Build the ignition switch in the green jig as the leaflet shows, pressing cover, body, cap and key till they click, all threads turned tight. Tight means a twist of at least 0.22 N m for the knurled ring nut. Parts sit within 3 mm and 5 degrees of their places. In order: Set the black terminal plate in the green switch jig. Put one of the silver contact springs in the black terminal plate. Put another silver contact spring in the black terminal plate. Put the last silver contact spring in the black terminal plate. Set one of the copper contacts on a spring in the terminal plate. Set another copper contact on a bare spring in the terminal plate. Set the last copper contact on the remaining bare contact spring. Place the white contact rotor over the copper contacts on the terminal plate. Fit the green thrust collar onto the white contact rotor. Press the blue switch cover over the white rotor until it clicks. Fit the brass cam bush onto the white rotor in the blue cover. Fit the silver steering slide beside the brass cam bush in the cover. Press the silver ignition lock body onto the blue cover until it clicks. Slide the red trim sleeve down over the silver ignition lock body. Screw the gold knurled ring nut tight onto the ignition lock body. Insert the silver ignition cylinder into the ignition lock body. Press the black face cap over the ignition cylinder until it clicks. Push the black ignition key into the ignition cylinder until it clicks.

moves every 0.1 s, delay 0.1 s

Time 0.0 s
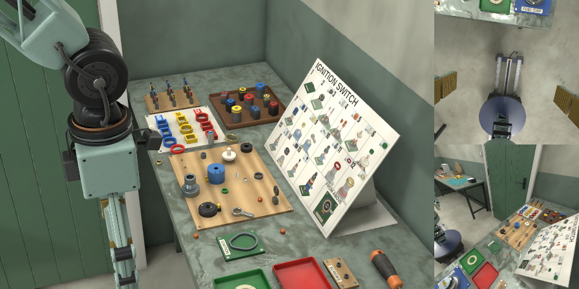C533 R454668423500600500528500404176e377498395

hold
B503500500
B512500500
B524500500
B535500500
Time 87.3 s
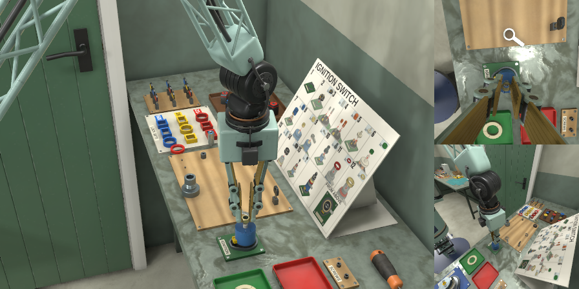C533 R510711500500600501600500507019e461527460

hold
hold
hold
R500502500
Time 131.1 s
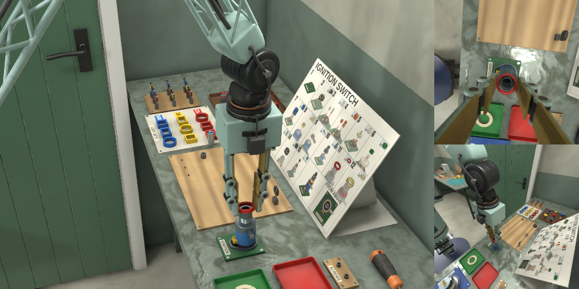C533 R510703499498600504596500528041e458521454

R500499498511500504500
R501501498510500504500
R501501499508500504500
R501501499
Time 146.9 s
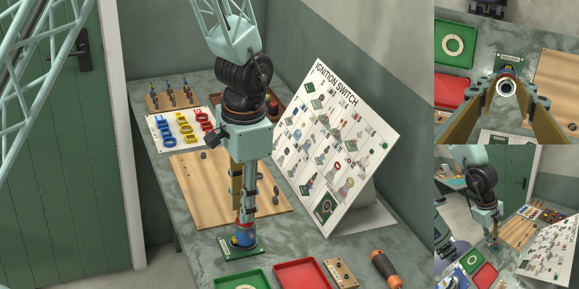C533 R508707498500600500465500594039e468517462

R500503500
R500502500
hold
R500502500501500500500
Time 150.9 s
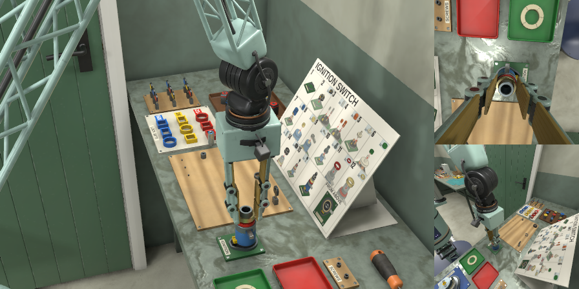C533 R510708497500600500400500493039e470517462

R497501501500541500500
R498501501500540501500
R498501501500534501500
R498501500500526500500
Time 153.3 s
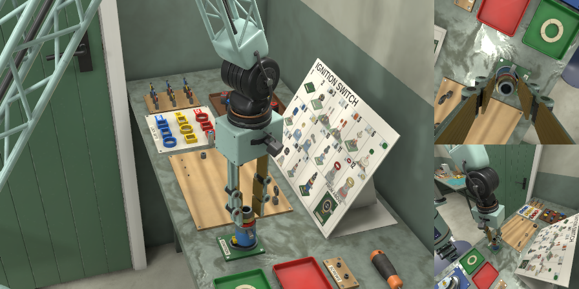C533 R511708497500600500427500432046e471518462

R500500502500460500500
R500500502500459500500
R500500502500459499500
R500500502500459499500
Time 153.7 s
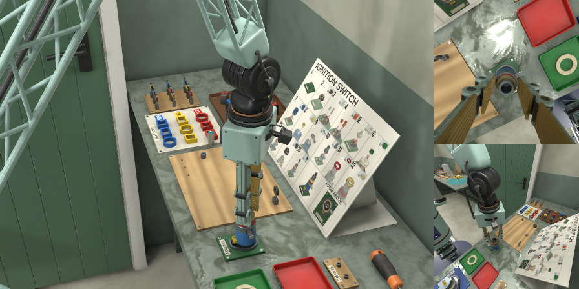C533 R511708498500600500480500402046e470518463

R499500501500459500500
R499500501500458500500
R499500501500458500500
R499500501500459500500
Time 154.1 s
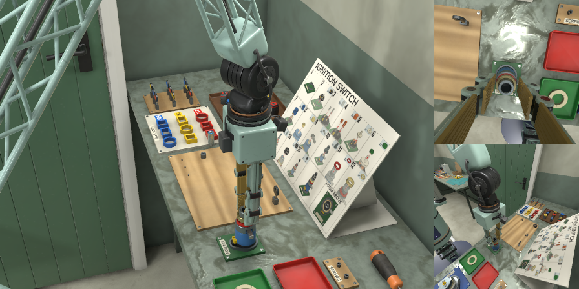C533 R511708499500600500541500409046e470518463

R499500501500459500500
R499500501500459500500
R499500501500459500500
R499500500500460500500
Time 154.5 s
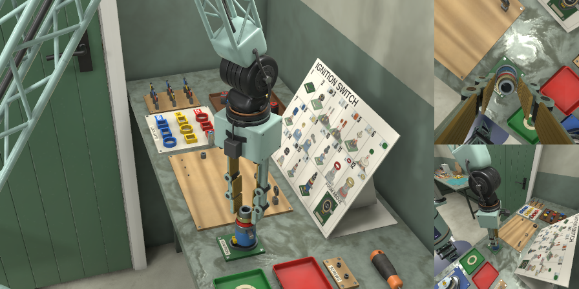C533 R510708499500600500587500450046e470518463

R499500499500460500500
R499500499500460500500
R499500499500460500500
R499500500500460500500
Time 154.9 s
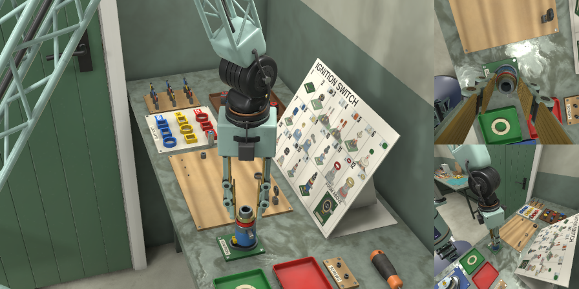C533 R510708499500600500600500508046e470518463

R499500500500460500500
R499500499500460500500
R500500499500460500500
R500500499500460500500
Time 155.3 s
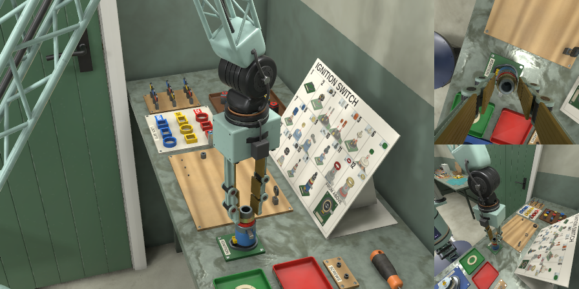C533 R509708499500600500577500564046e470518463

R500500500500460500500
R500500499500460500500
R501500499500460500500
R501500499500460500500
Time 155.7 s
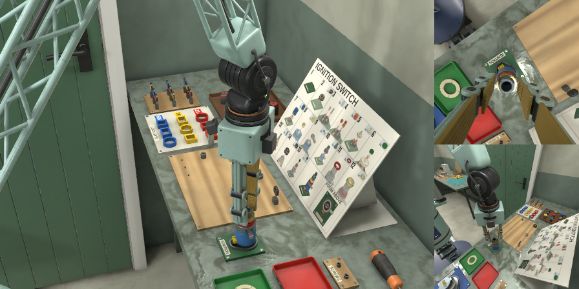C533 R510708498500600500527500596046e470518463

R500500500500459500500
R500500500500459499500
R500500500500463499500
R500500500500471500500
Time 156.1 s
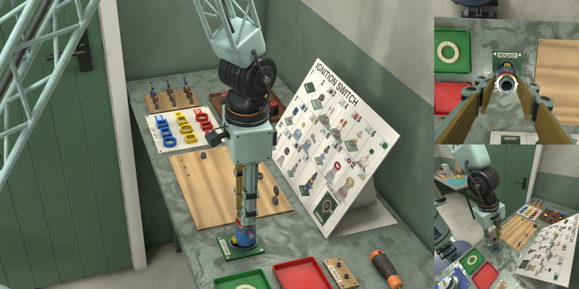C533 R510708498500600500469500595046e470518463

R501500501500481500490
R501500500500491500500
R500500500
hold
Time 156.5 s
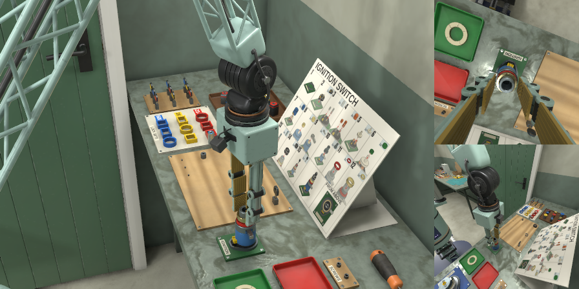C533 R510708499500600500452500588040e470518463

hold
hold
R500500500500505500496
R500501500500520500500
R500501500500534500500
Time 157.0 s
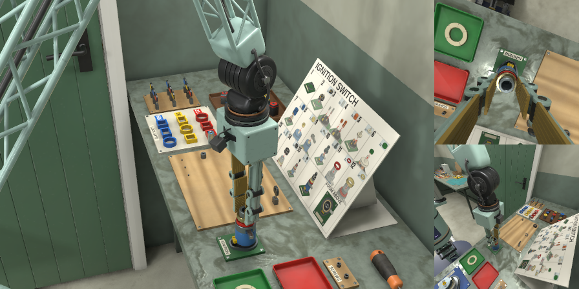C533 R510708499500600500458500591039e470518463

R500501500500540500500
R500501500500541500500
R500501500501540500500
R500501500501540500500
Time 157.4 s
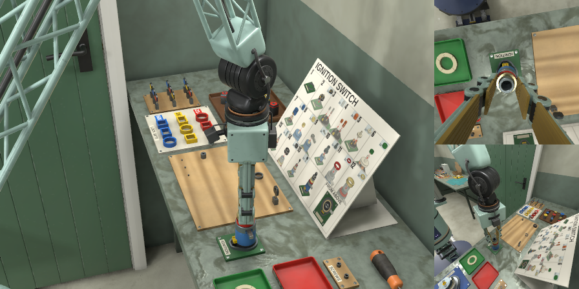C533 R510708499500600500516500599039e470518463

R500501500500541500500
R500501500500541500500
R500501500500540500500
R500501500501540500500
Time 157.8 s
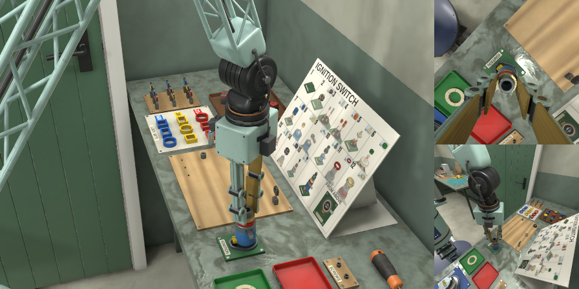C533 R510708499500600500569500572039e470518463

R500501500500540500500
R500501500500540500500
R500501500500540500500
R500501500500540500500
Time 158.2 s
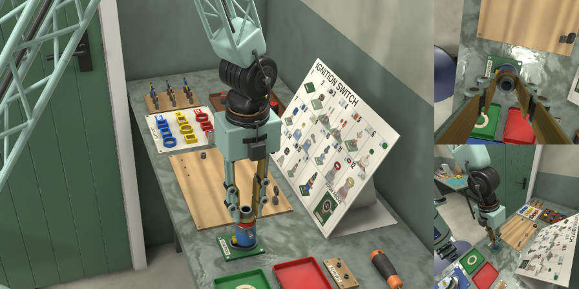C533 R510708499500600500598500520039e470518463

R500501500500540500500
R500501500500540500500
R500501500500541500500
R500501500500541500500
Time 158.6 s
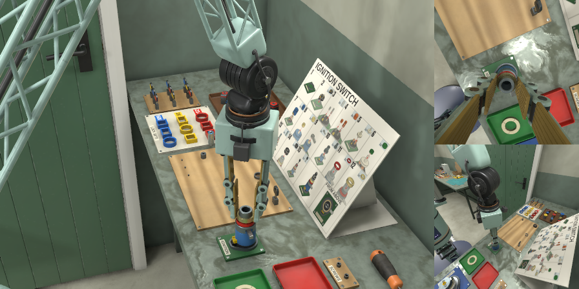C533 R510708498500600500592500461039e470518463

R500501500500540500500
R500501500500540500500
R500501500500540500500
R500501500500540500500
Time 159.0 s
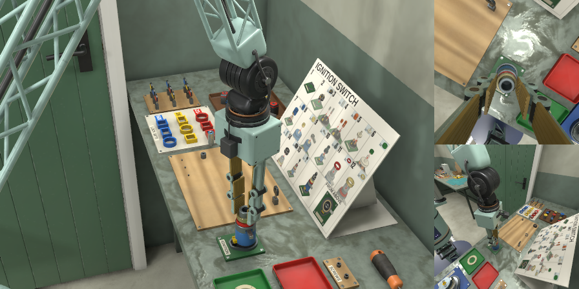C533 R510708499500600500553500415039e470518463

R500501500500540500500
R500501500500540500500
R500501500500540500500
R500501500500540500500
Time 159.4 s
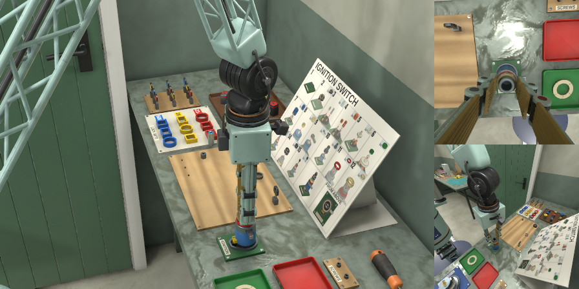C533 R510708499500600500495500400039e470518463

R500501500500540500500
R500501500500540500500
R500501500500540500500
R500501500500540500500
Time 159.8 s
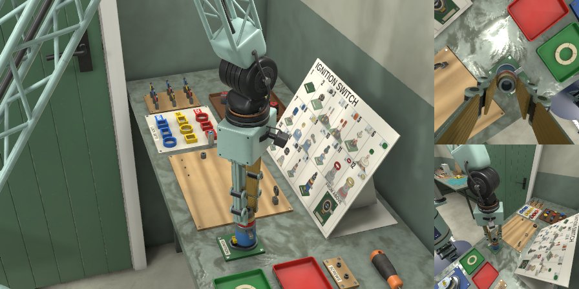C533 R510708499500600500439500421039e470518463

R500501500500540500500
R500501500500541500500
R500501500500540500500
R500501500500540500500
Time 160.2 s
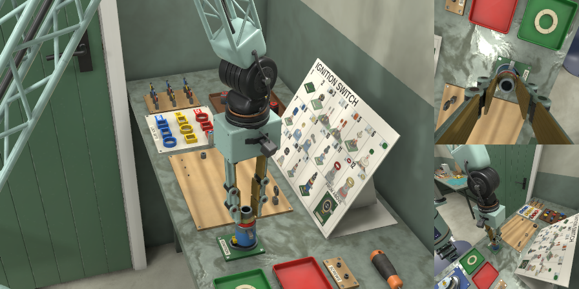C533 R510708499500600500404500471039e470518463

R500501500500540500500
R500501500500540500500
R500501500500540500500
R500501500500535500500
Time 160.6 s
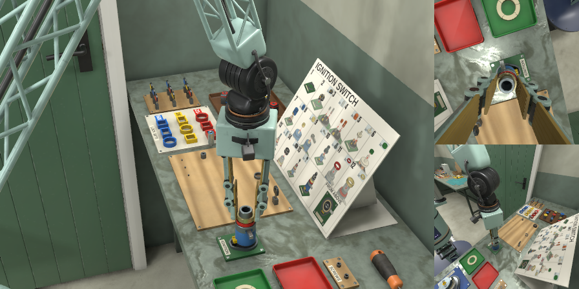C533 R510708499500600500405500530039e470518463

R500501500500527500500
R500501500500516500500
R500501500500507500500
hold
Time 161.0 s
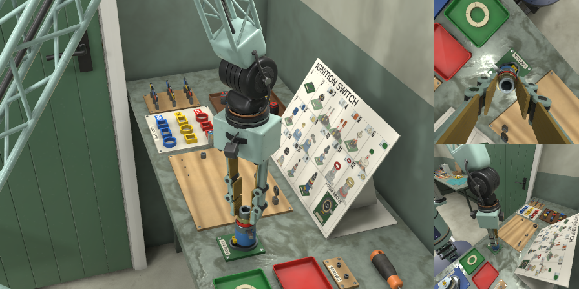C533 R510708499500600500420500561039e470518463

hold
R500501500500499500510
R500501500500499500507
hold
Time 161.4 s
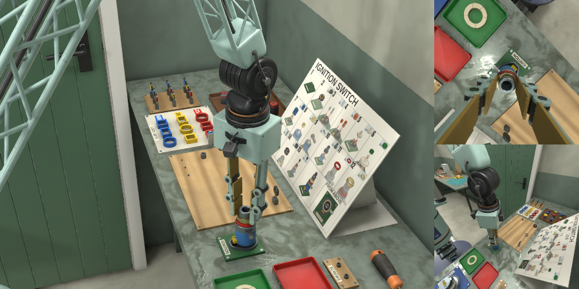C533 R510708499500600500421500561047e470518463

R500500500
R500499500500497500500
R500499500500483500500
R500500500500468500500
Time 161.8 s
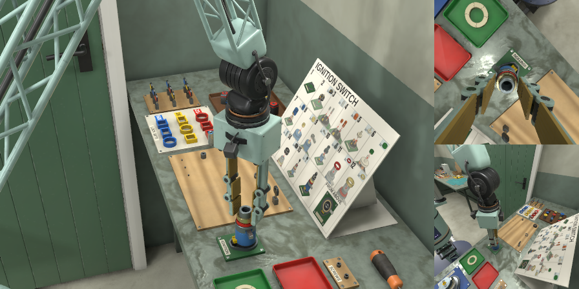C533 R510708499500600500415500552047e470518463

R500500500500461500500
R500500500500460500500
R500500500500460500500
R500500500500459500500
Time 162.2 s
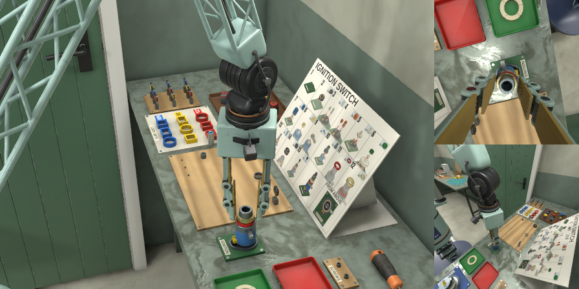C533 R510708499500600500400500495047e470518463

R500500500500459500500
R500500500500460500500
R500500500500460500500
R500500500500460500500
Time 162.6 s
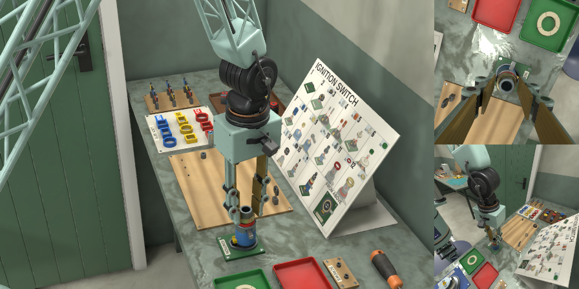C533 R510708499500600500421500439047e470518463

R500500500500460500500
R500500500500460500500
R500500500500460500500
R500500500500460500500
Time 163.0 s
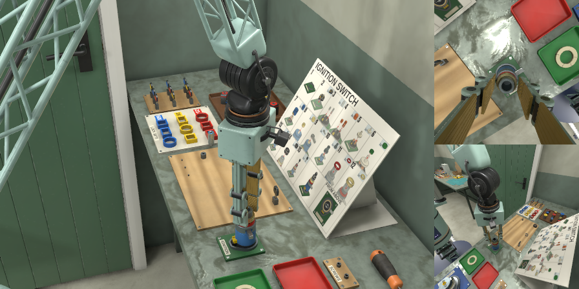C533 R510708499500600500470500405047e470518463

R500500500500460500500
R500500500500460500500
R500500500500460500500
R500500500500460500500
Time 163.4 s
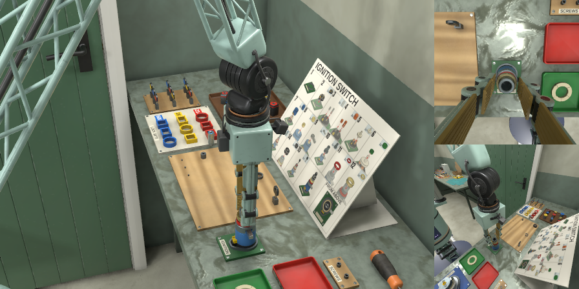C533 R510708499500600500529500404047e470518463

R500500500500460500500
R500500500500460500500
R500500500500460500500
R500500500500459500500
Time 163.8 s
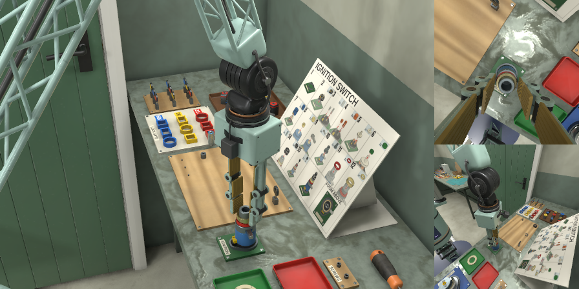C533 R510708499500600500579500438047e470518463

R500500500500459500500
R500500500500460500500
R500500500500460500500
R500500500500460500500
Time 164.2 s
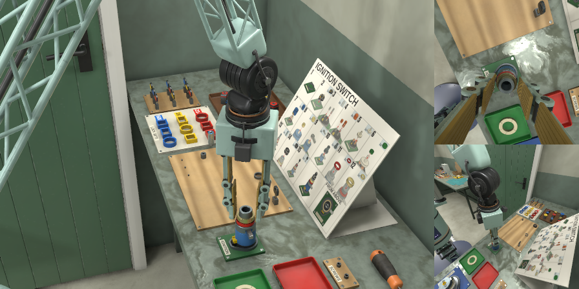C533 R510708499500600500600500495047e470518463

R500500500500460500500
R500500500500460500500
R500500500500460500500
R500500500500460500500
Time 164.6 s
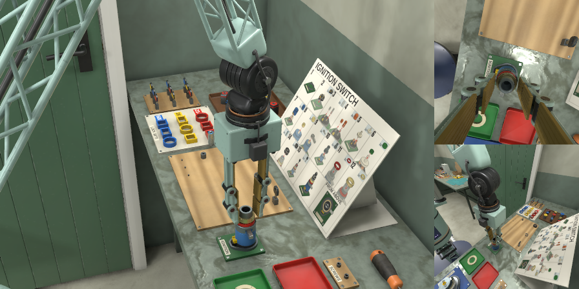C533 R510708499500600500585500553047e470518463

R500500500500460500500
R500500500500460500500
R500500500500460500500
R500500500500460500500
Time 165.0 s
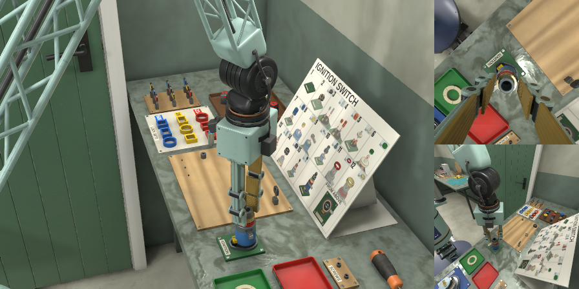C533 R510708499500600500540500592047e470518463

R500500500500460500500
R500500500500460500500
R500500500501460500500
R500500500501463500500
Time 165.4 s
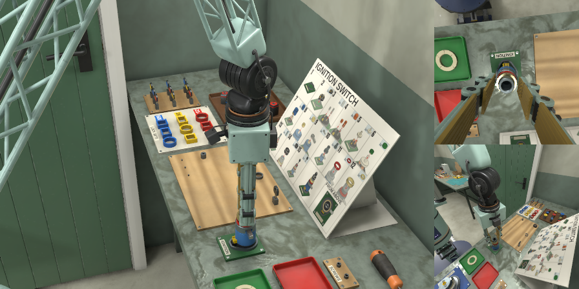C533 R510708499500600500480500598047e470518463

R500500499500472500500
R500500500500482500489
R500500500500492500500
R500500500500498500500
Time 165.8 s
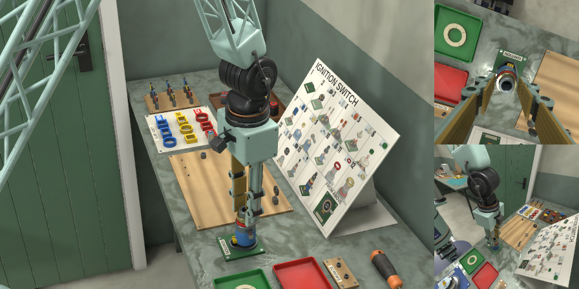C533 R510708498500600500452500588040e470518463

hold
R500500500500506500500
R500500500500522500500
R500501500500535500500
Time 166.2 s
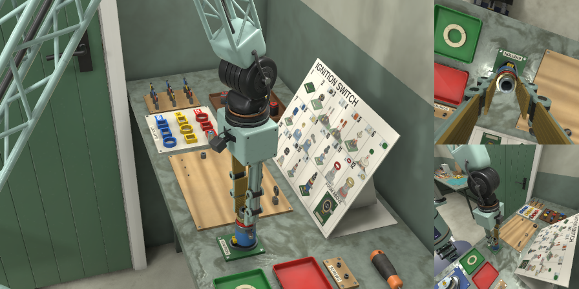C533 R510708499500600500465500594039e470518463

R500501500500540500500
R500501500500540500500
R500501500500540500500
R500501500500541500500
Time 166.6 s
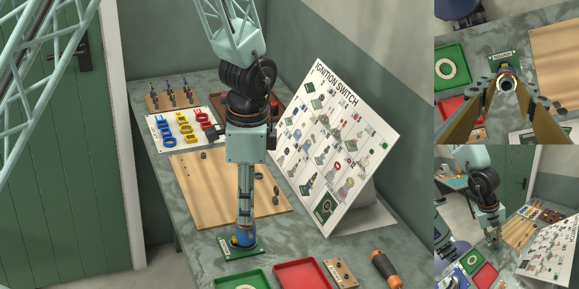C533 R510708499500600500524500597039e470518463

R500501500500541500500
R500501500500540500500
R500501500500540500500
R500501500500540500500
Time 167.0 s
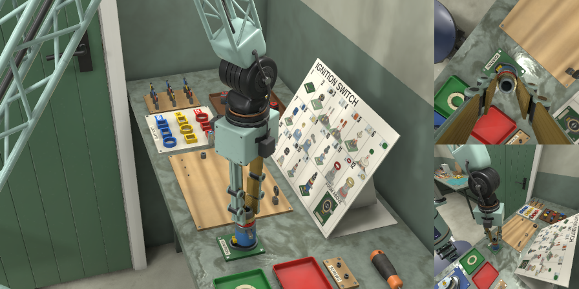C533 R510708499500600500576500566039e470518463

R500501500500540500500
R500501500500540500500
R500501500500540500500
R500501500500541500500
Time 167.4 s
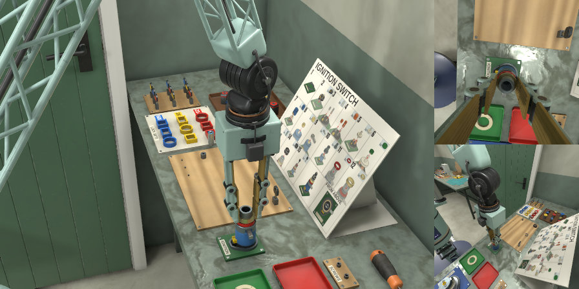C533 R510708499500600500599500511039e470518463

R500501500500541500500
R500501500500540500500
R500501500500540500500
R500501500500540500500
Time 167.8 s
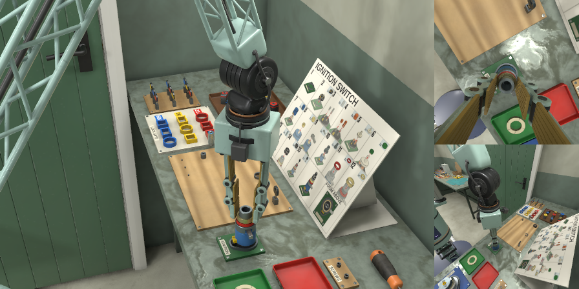C533 R510708499500600500588500452039e470518463

R500501500500540500500
R500501500500540500500
R500501500500540500500
R500501500500540500500
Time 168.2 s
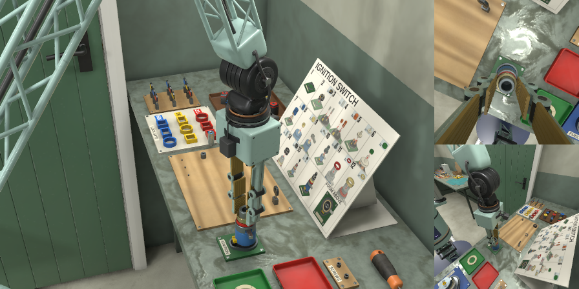C533 R510708499500600500545500411039e470518463

R500501500500541500500
R500501500500540500500
R500501500500540500500
R500501500500540500500
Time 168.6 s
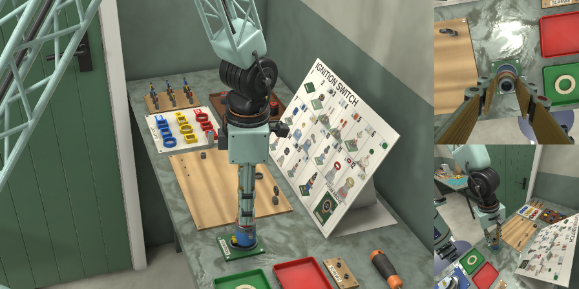C533 R510708499500600500486500401039e470518463

R500501500500540500500
R500501500500540500500
R500501500500540500500
R500501500500540500500
